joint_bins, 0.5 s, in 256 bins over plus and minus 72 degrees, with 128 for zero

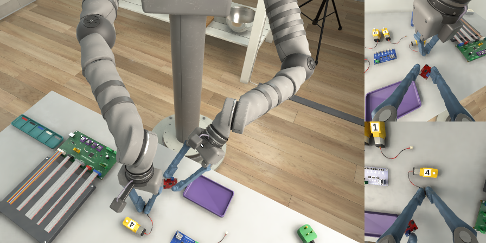R joints 78 -1 -95 33 -125 84 21, 723 -52 16, 17 -3 -99, -14 -99 0, 4. L joints 42 26 -49 90 -142 63 -28, 653 24 55, 46 -59 -67, -79 -61 0, 31. Camera 957 89 724, -61 -8 -79, -11 99 -1

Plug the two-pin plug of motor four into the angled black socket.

127 127 128 127 128 127 128 10 128 128 128 128 128 128 128 43
